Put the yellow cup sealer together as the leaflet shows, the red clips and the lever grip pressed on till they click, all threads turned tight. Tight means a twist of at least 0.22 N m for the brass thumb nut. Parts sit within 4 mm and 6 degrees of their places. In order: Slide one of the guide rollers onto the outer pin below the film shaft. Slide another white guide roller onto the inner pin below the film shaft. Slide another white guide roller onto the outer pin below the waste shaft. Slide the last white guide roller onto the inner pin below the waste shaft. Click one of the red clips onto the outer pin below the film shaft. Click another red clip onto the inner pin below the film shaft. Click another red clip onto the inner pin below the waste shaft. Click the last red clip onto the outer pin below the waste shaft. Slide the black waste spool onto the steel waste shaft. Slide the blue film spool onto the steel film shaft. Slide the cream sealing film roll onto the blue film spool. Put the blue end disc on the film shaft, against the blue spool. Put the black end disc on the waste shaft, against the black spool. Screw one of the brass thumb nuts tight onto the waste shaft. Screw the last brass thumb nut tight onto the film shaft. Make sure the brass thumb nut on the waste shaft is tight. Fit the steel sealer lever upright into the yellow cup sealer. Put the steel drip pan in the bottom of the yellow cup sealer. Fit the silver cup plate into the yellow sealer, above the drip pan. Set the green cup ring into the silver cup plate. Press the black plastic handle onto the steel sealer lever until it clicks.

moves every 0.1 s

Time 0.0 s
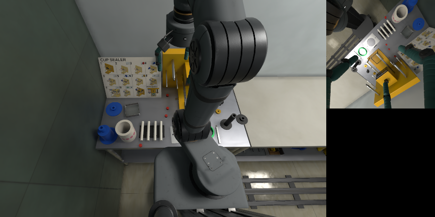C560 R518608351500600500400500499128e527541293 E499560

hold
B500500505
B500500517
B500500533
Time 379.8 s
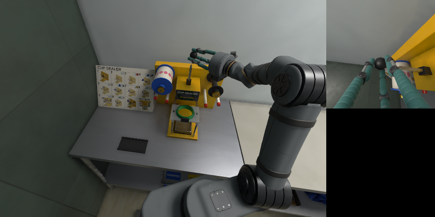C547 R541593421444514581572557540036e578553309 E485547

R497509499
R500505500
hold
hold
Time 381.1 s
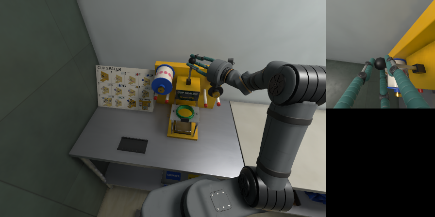C547 R541599420443513581571557541036e579555312 E485547

hold
hold
R500504500
R500507500
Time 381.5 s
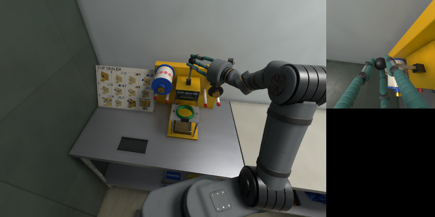C547 R541600420443514581572557540036e579555312 E485547

R500508500
R500509500
R500509500
hold
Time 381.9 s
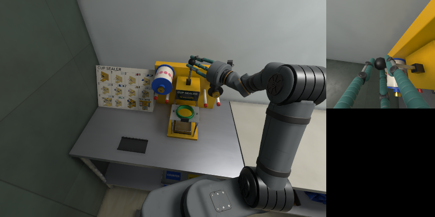C547 R541601420443512581571557541036e579556314 E485547

R500507502
R500505502498500500500
R500503501
R500501501
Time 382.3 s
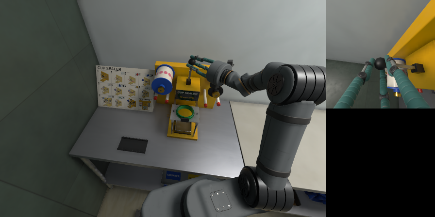C547 R541601420443513581571557541036e579556313 E485547

hold
R500500500
hold
hold
R500500500500500500514
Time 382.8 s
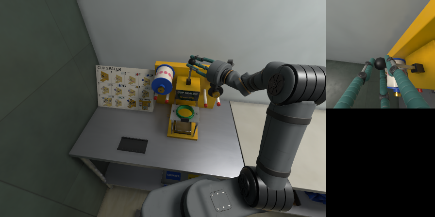C547 R541601420443513581571557540036e579556313 E485547

hold
hold
hold
hold
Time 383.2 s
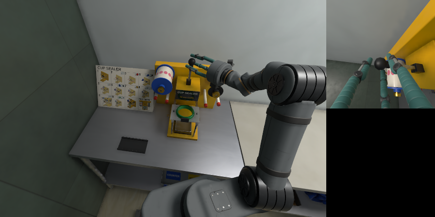C547 R541601420443513581571557540050e579556313 E485547

hold
R503499495
R510498485
R514494474500500500540
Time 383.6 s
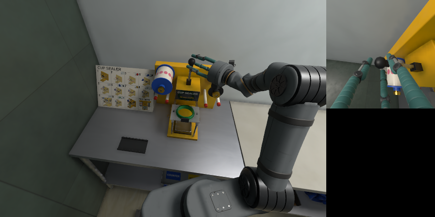C547 R543600417443513581571557540050e580555310 E485547

R513490465
R506486461
R499485461
R495486467
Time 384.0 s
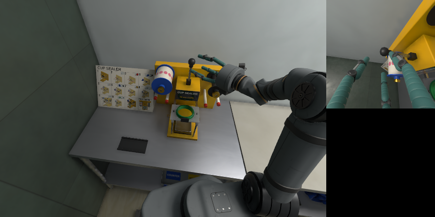C547 R546595401444513582572557540074e580550295 E485547

R495489475
R497493484e495494484
hold
hold
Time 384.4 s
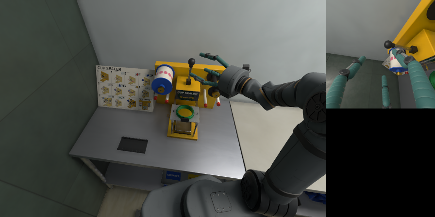C547 R545591393443514581571557540090e578547286 E485547

hold
hold
hold
R500500500
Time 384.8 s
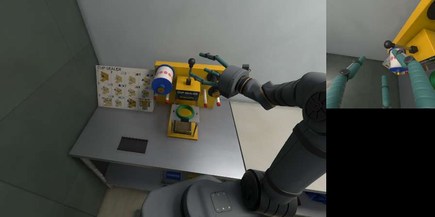C547 R545592393443514581571557540090e578547287 E485547

hold
hold
hold
hold
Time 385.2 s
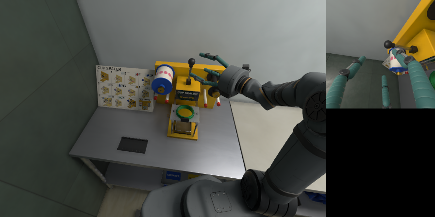C547 R545592393443514581571557540090e578547287 E485547

hold
hold
hold
hold
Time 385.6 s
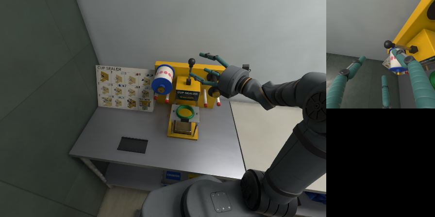C547 R545592393443514581571557540090e578547287 E485547

done
